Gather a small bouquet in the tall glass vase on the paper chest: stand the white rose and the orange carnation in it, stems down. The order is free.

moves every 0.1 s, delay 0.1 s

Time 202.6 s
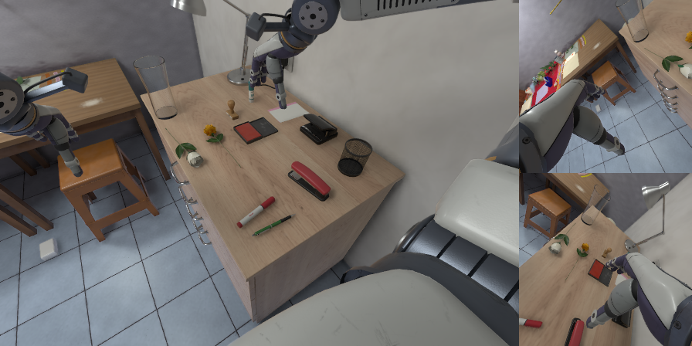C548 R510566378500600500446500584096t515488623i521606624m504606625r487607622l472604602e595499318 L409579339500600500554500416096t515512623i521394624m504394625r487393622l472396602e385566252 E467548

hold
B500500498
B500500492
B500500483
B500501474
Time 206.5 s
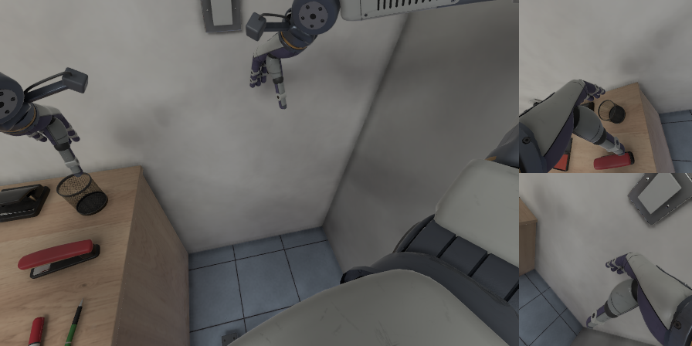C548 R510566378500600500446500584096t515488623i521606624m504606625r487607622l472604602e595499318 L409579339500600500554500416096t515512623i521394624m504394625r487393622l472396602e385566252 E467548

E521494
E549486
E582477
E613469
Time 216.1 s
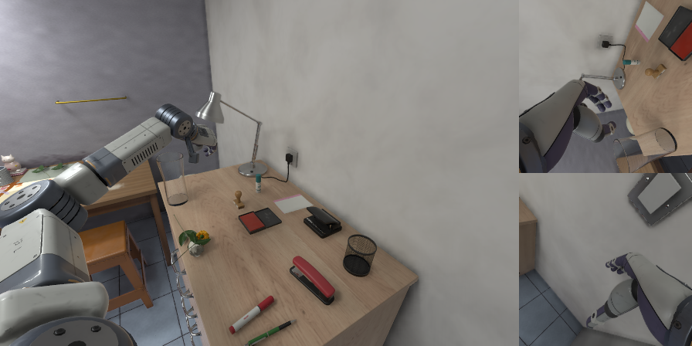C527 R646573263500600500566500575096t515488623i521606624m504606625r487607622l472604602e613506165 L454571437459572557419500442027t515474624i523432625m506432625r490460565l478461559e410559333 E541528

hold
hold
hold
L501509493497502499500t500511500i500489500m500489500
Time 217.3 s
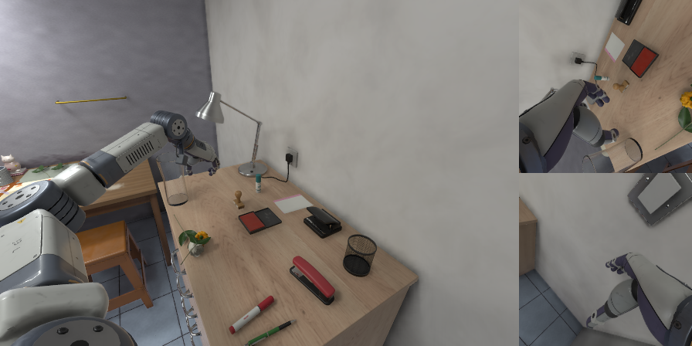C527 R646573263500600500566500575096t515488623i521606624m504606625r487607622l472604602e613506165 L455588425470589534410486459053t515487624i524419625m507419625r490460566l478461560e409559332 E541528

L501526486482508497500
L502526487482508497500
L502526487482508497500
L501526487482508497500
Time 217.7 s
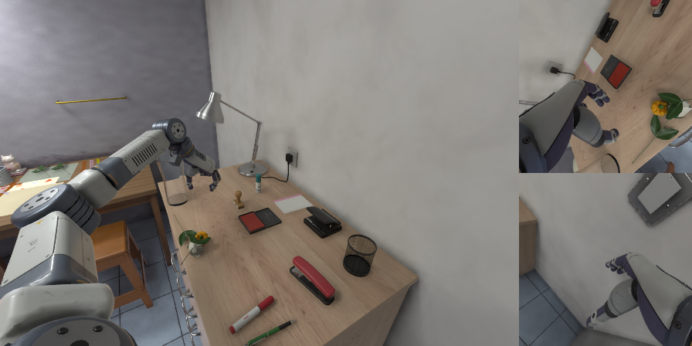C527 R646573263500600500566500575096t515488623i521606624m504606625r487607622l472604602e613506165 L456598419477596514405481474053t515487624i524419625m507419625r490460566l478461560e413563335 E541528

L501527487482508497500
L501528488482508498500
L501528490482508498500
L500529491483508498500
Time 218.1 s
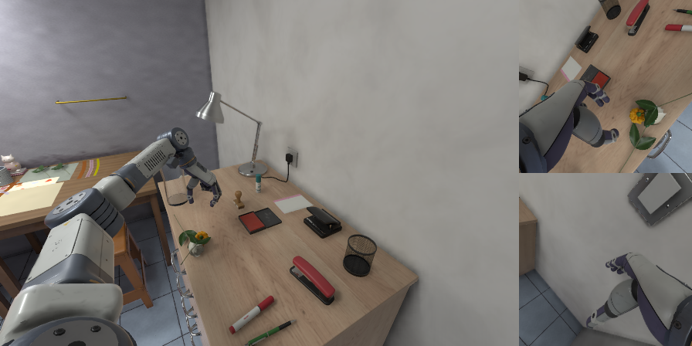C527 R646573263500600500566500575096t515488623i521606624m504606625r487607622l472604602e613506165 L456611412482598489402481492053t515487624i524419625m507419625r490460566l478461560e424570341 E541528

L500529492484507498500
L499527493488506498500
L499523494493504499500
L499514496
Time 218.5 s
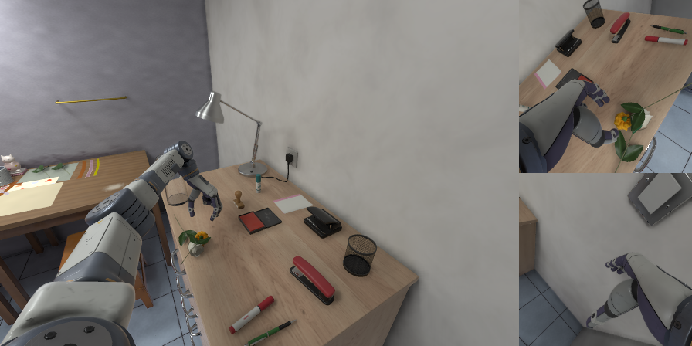C527 R646573263500600500566500575096t515488623i521606624m504606625r487607622l472604602e613506165 L456622409483595474402483503053t515487624i524419625m507419625r490460566l478461560e435573346 E541528

L499506498499500500500
L500500500
hold
hold
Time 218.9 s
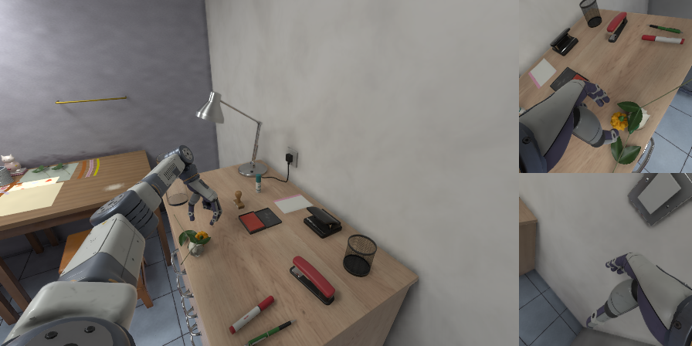C527 R646573263500600500566500575096t515488623i521606624m504606625r487607622l472604602e613506165 L456623408483595473401483503053t515487624i524419625m507419625r490460566l478461560e436573346 E541528

hold
L498511499
L497523498500499500500
L497533496
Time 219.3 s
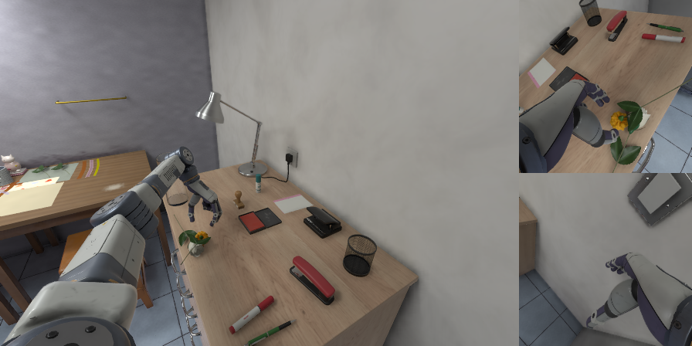C527 R646573263500600500566500575096t515488623i521606624m504606625r487607622l472604602e613506165 L456626408483595473402483503053t515487624i524419625m507419625r490460566l478461560e436574346 E541528

L497536496500498500500
L498531496
L498522497
L499512498
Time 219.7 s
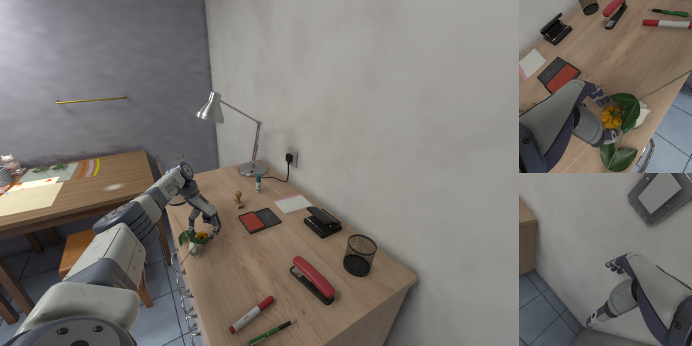C527 R646573263500600500566500575096t515488623i521606624m504606625r487607622l472604602e613506165 L455638406483595472401483501053t515487624i524419625m507419625r490460566l478461560e436579344 E541528

hold
hold
hold
Lt500487500i500512500m500512500
hold
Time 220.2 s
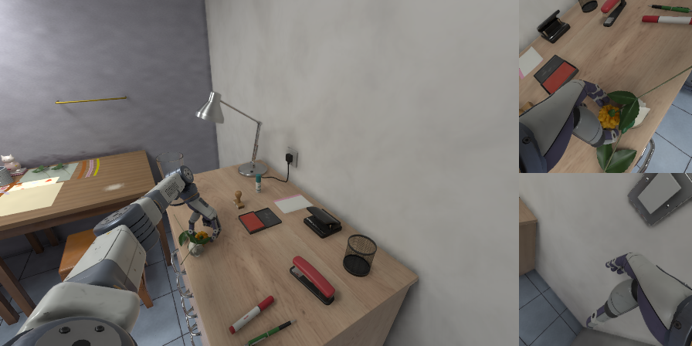C527 R646573263500600500566500575096t515488623i521606624m504606625r487607622l472604602e613506165 L455641406483595472401483501053t515487624i524419625m507419625r490460566l478461560e436580344 E541528

Lt500496500i500504500m500504500
Lt501498500i500499500m500499500r500500499l501500499
Lt501497500i500500499r500500497l501500497
Lt501495499i500503499m500502499
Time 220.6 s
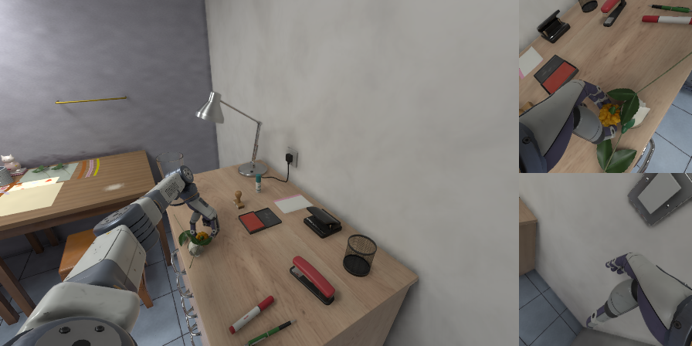C527 R646573263500600500566500575096t515488623i521606624m504606625r487607622l472604602e613506165 L455641406483595472401483501037t515479624i524427625m507427625r490460566l479461560e436580344 E541528

Lt500495499r500500497l500500497
Lr500500497
Li499504500l500500498
L500498500r500499498l500499498
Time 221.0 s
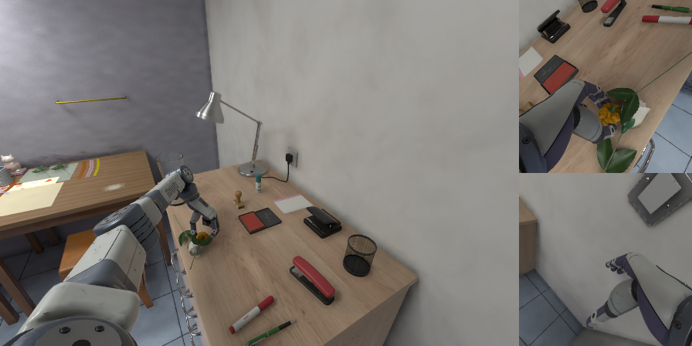C527 R646573263500600500566500575096t515488623i521606624m504606625r487607622l472604602e613506165 L455641406483595472401483501034t515477624i524427625m507429624r490460562l479461556e436580344 E541528

L500488501
L499474501501500501500m500502500r499499498l500499499
L498460502504499502500e477483495
L497451503508498503500
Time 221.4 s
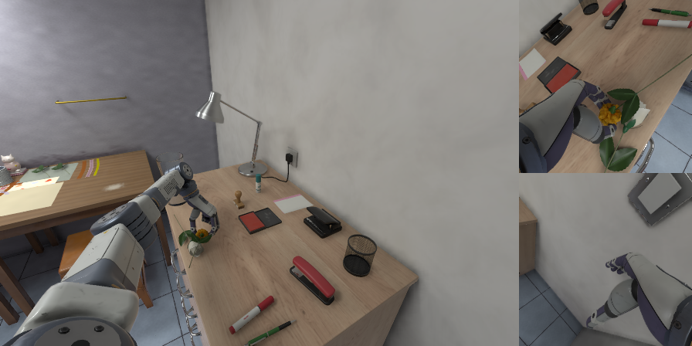C527 R646573263500600500566500575096t515488623i521606624m504606625r487607622l472604602e613506165 L454636406483595473402483501034t515477624i523427625m506429624r490459560l479460554e434579344 E541528

L495451504512498504500
L495454505516497505500
L495458506518497506500
L494460507519497507500
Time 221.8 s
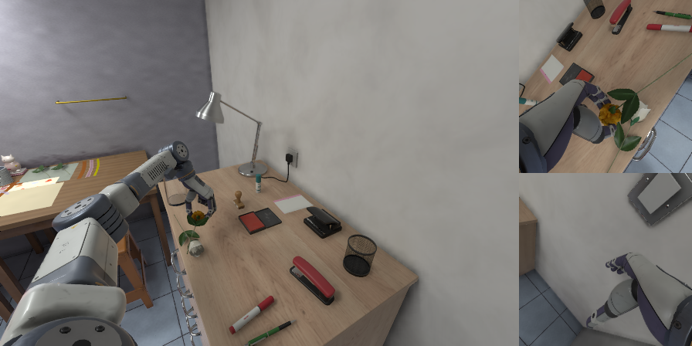C527 R646574263500600500566500575096t515488623i521606624m504606625r487607622l472604602e613506165 L452615409477597491403476494033t515477624i523428625m506430625r490459559l478459554e418568337 E541528

L493462508518497507500
L493462509518497506500
L492463510519497506500
L491463511519497506500
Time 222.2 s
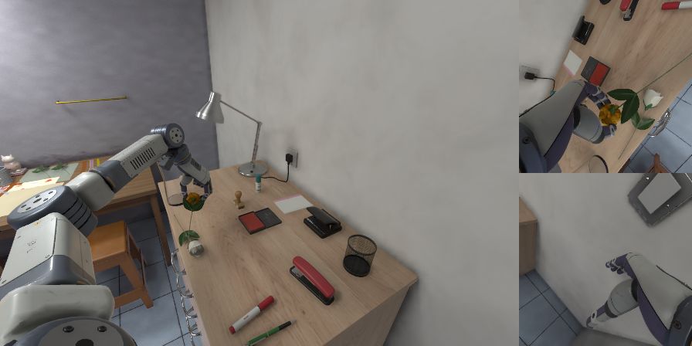C527 R646574263500600500566500575096t515488623i521606624m504606625r487607622l472604602e613506165 L450601413469594511406471484033t515477624i523428625m506430625r490459559l478459554e411563334 E541528

L490464512519497506500
L491465513518497506500
L490466514518497507500
L489466515519497507500
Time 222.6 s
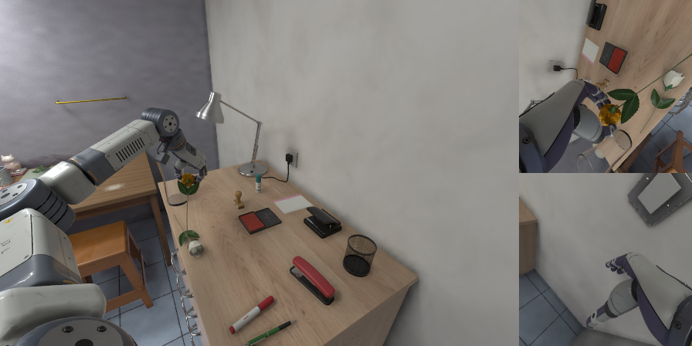C527 R646574263500600500566500575096t515488623i521606624m504606625r487607622l472604602e613506166 L446586419460585534409468472033t515477624i523428625m506430625r490459559l478459554e406557329 E541528

L488467516519497507500
L488468516519497507500
L488469517519497507500
L488470518519497507500
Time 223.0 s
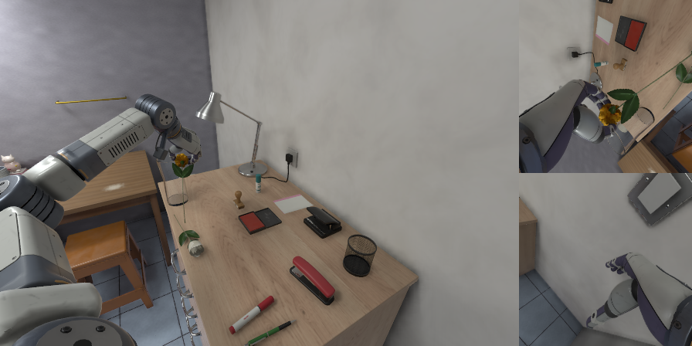C527 R646574263500600500566500575096t515488623i521606624m504606625r487607622l472604602e613506165 L441572426450569552414469460033t515477624i523428625m506430625r490459559l478459554e404554327 E541528

L487470520519497507500
L486471521519497506500
L486472522519497506500
L485473522519496507500
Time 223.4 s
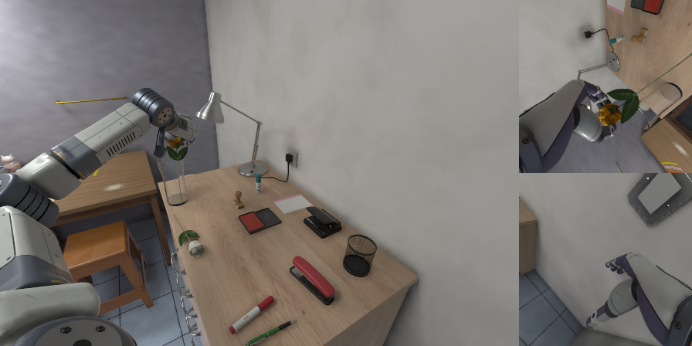C527 R646574263500600500566500575096t515488623i521606624m504606625r487607622l472604602e613506165 L435559434442549566419473448033t515477624i523428625m506430625r490459559l478459554e403553326 E541528

L485475523518496507500
L484475525518497507500
L484476527519497507500
L484478527519497507500
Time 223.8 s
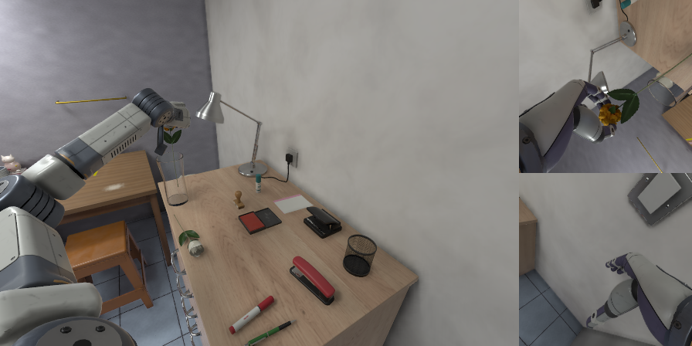C527 R646574263500600500566500575096t515488623i521606624m504606625r487607622l472604602e613506165 L428547444435525572424481438033t515477624i523428625m506430625r490459559l478459554e405555328 E541528

L483479529519497507500
L481480532519497507500
L479483537516498506500e526516521
L478486540511498505500e535509526
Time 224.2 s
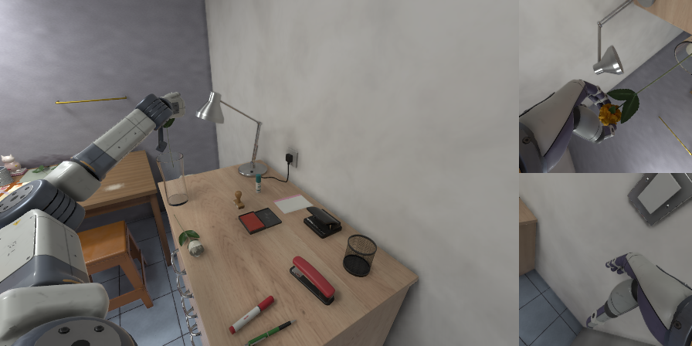C527 R646574263500600500566500575096t515488623i521606624m504606625r487607622l472604602e613506165 L420536457431497572428492431033t515477624i523428625m506430625r490459559l478459554e413561335 E541528

L482490536507499503500e537503526
L488494527
L493498514
hold
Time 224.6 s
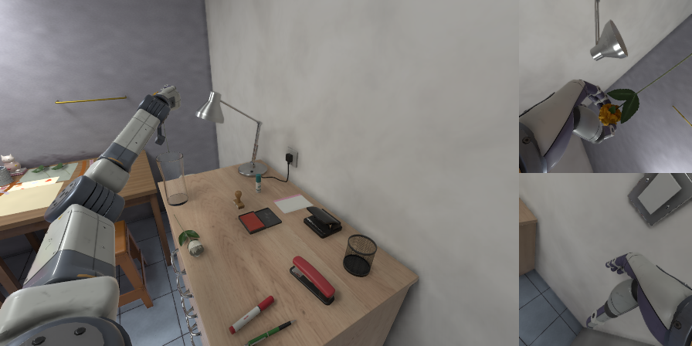C527 R646573263500600500566500575096t515488623i521606624m504606625r487607622l472604602e613506165 L414533469430489571429496429033t515477624i523428625m506430625r490459559l478459554e423562342 E541528

L499500500
hold
hold
L499513502499500499500
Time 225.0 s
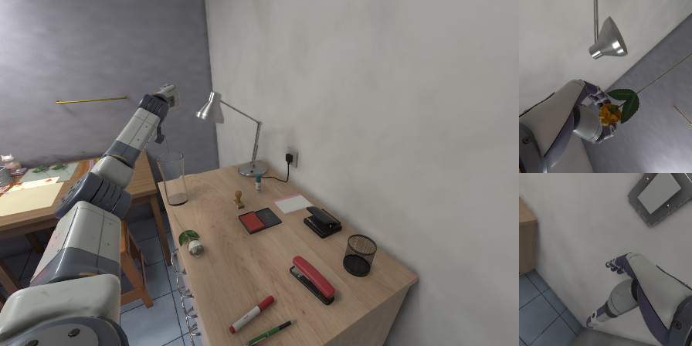C527 R646573263500600500566500575096t515488623i521606624m504606625r487607622l472604602e613506165 L413532471430489571429496429033t515477624i523428625m506430625r490459559l478459554e425561343 E541528

L496528505497500497500
L493540507495500495500
L492546508494500494500
L492548507494500493500
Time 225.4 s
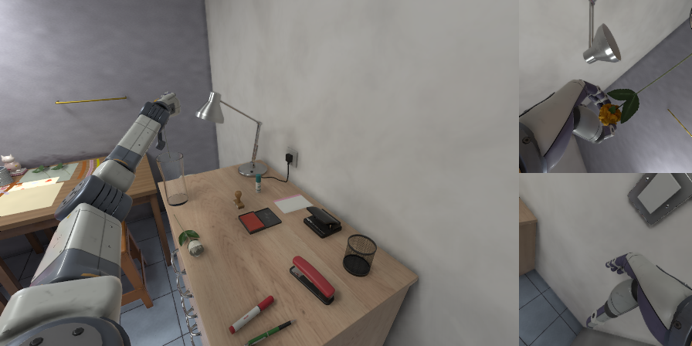C527 R646573263500600500566500575096t515488623i521606624m504606625r487607622l472604602e613506165 L412542472430494571429496430033t515477624i523428625m506430625r490459559l478459554e425563343 E541528

L492549506494500493500
L494549502495500495500
L497550499496500496500
L499551497497500497500
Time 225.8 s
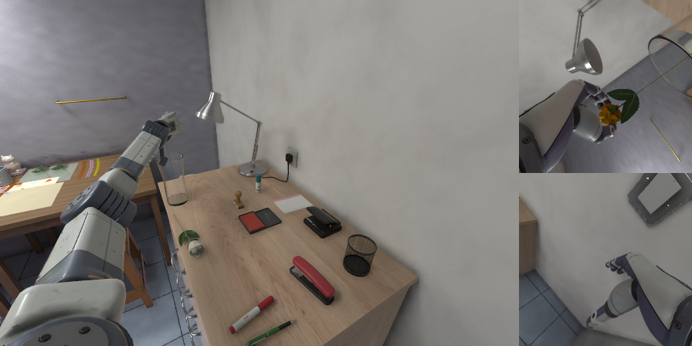C527 R646573263500600500566500575096t515488623i521606624m504606625r487607622l472604602e613506165 L409561475430505571429496430033t515477624i523428625m506430625r490459559l478459554e426567343 E541528

L500547496498501497500
L501540496
L502531496499500499500
L503522497
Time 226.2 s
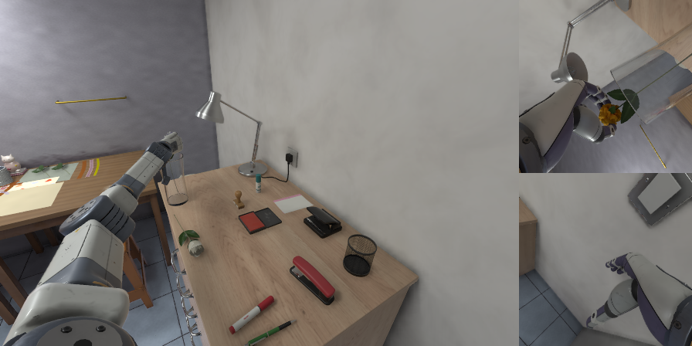C527 R646573263500600500566500575096t515488623i521606624m504606625r487607622l472604602e613506165 L408581473431510571428497431033t515477624i523428625m506430625r490459559l478459554e425574341 E541528

L503515498
L502508499
hold
hold
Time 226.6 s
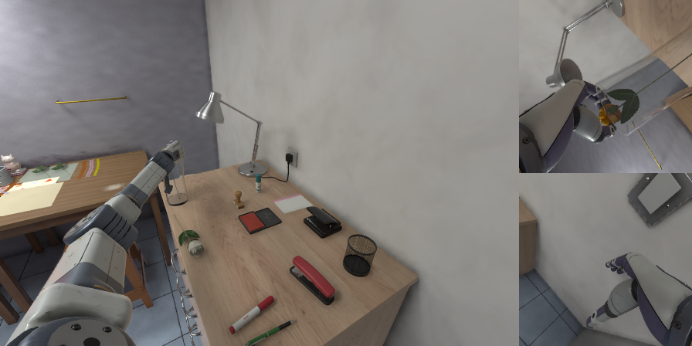C527 R646573263500600500566500575096t515488623i521606624m504606625r487607622l472604602e613506165 L409588472431511571428497430033t515477624i523428625m506430625r490459559l478459554e426578340 E541528

L500499500t501497500i500502500
Lt500499500i500501500
L499498500t500501500i500499500m500499500
L500495499t500503500i500497500m500496500
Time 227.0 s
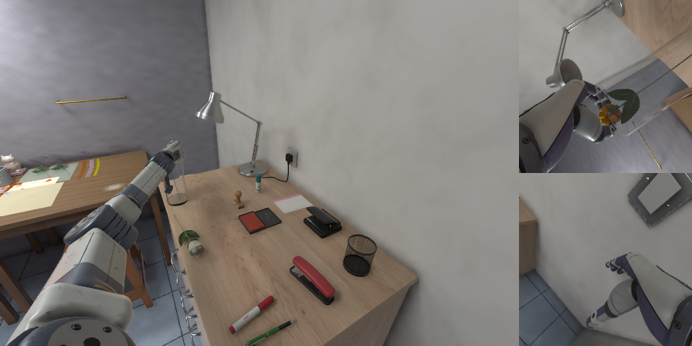C527 R646573263500600500566500575096t515488623i521606624m504606625r487607622l472604602e613506165 L409588472430511571428497430033t515477624i523428625m506430625r490459559l478459554e426578340 E541528

L502485497t500505500i500495500m500494500
L505476493t500516500i500484500m500483500r500500502l500501502
L512472481498500498500t500521500i500480500m500479500l501502503
L520474468496501496500t500517500m500484500
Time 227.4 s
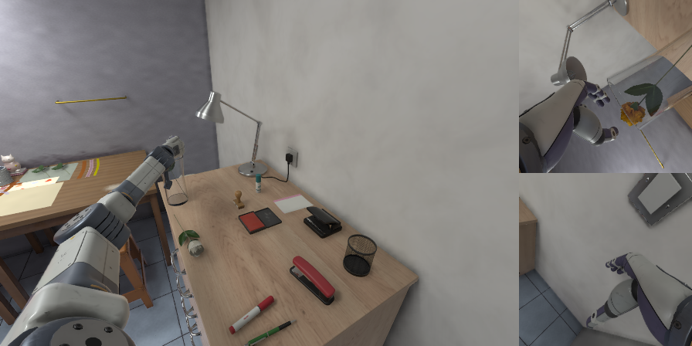C527 R646573263500600500566500575096t515488623i521606624m504606625r487607622l472604602e613506165 L412580469430512571428497430065t515492624i524412626m507413625r490459561l478461556e419575337 E541528

L526482458493502494500r500500502l501501503e454461471
L529491454491503492500
L531501452489503491500t500501500r500500502e472413476
L530508452488503490500r500500502l500500501e485419477
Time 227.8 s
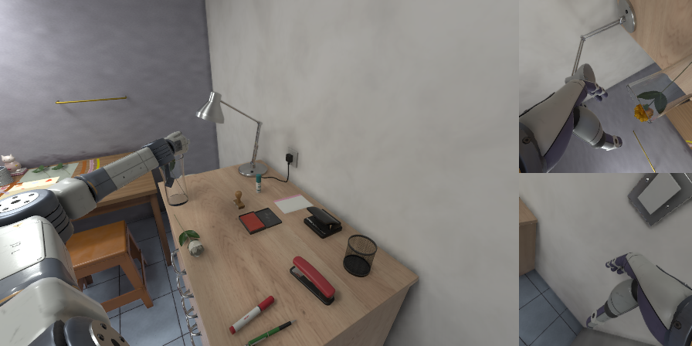C527 R646573263500600500566500575096t515488623i521606624m504606625r487607622l472604602e613506165 L422575454434523571426496433081t515501624i524405625m507405625r490459563l479462558e406562329 E541528

L525512451488502489500r500500502e492437478
L523514452488502489500r500500502l500499501
L521517453488502490500
L522518454488502490500r500501501
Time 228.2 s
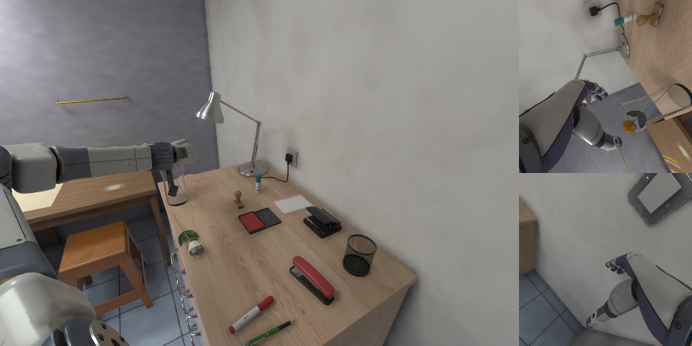C527 R646573263500600500566500575096t515488623i521606624m504606625r487607622l472604602e613506165 L434582432442545568423496437081t515501624i524405625m507405625r490459565l478461559e401532318 E541528

L522520455488502490500
L522521455488502489500
L522524456488502489500
L521525457488503490500
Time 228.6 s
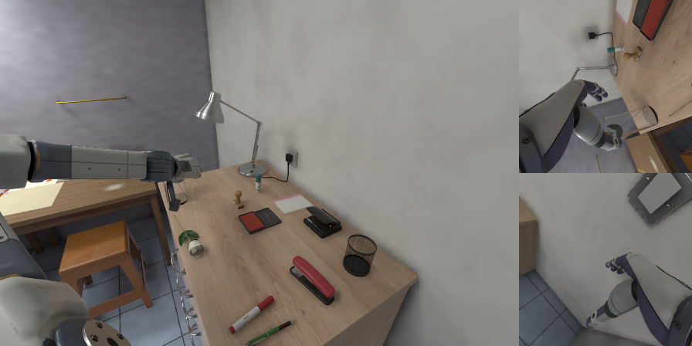C527 R646573263500600500566500575096t515488623i521606624m504606625r487607622l472604602e613506165 L442589416450561562421497439081t515501624i524405625m507405625r490460566l479461560e400526313 E541528

L519528459488503491500
L518530461488502490500
L517535463488502490500
L516538466489502491500
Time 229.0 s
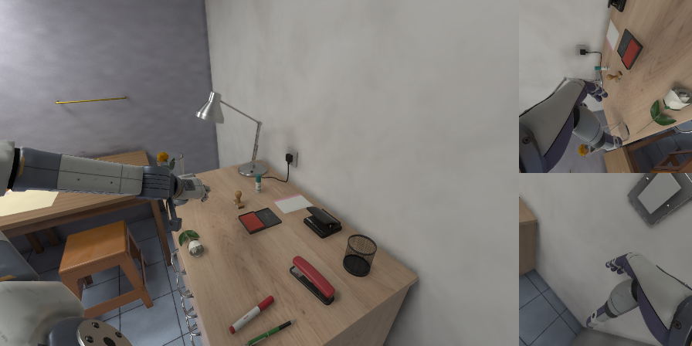C527 R646573263500600500566500575096t515488623i521606624m504606625r487607622l472604602e613506165 L451603397463578551418499443081t515501624i524405625m507405625r490460566l479461559e398524309 E541528

L512542473492502493500
L508543481494502494500
L504538490
L500528497
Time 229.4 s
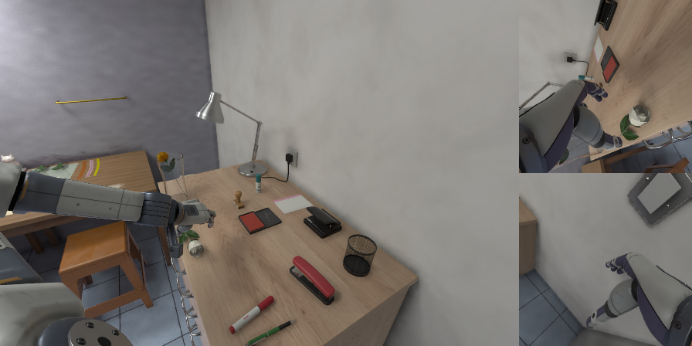C527 R646573263500600500566500575096t515488623i521606624m504606625r487607622l472604602e613506165 L455618389471584545416500445081t515501624i524405625m507405625r490460566l479461560e396530310 E541528

L499515500
hold
L500500500
hold
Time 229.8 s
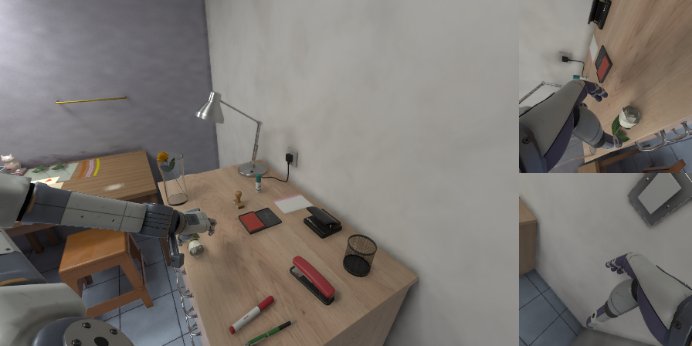C527 R646573263500600500566500575096t515488623i521606624m504606625r487607622l472604602e613506165 L455624388471585545416500445081t515501624i524405625m507405625r490460566l479461560e395535312 E541528

hold
L499511503t500487500i500512500m500512500
L497523505
L495533508t500488500i500511500m500512500
L494536509t500489500i500512500m500512500
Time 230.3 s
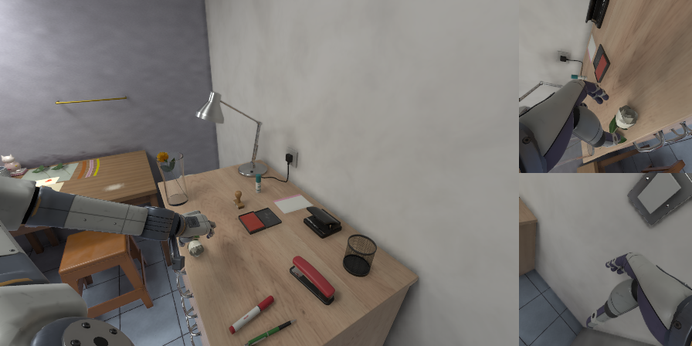C527 R646573263500600500566500575096t515488623i521606624m504606625r487607622l472604602e613506166 L454630390471585545416500445059t515490624i524416625m507416625r490460566l479461559e396540315 E541528

L495531508t500490500i500512500m500512500
L497523505t500491500i500511500m500511500
L499512502t500492500m500504500
Lt501498500i500501500m499500500
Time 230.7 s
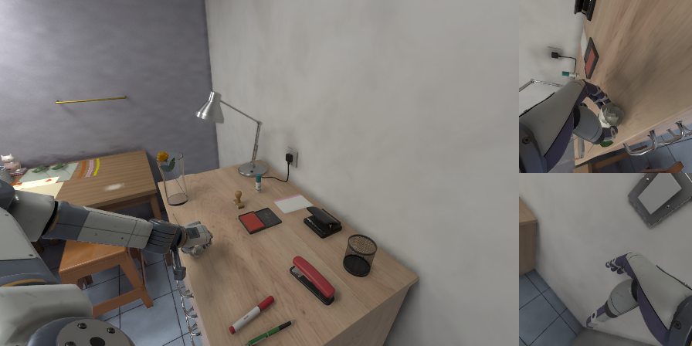C527 R646573263500600500566500575096t515488623i521606624m504606625r487607622l472604602e613506165 L452641392471585545416500445039t514482625i524428626m507429625r490460566l479461560e397546318 E541528

Lt502495499i500501499m500500499r500499498l500500498
Lr500500497
Lt502493499i500505499m500505499r500500497l501500497
L500500500r500500497
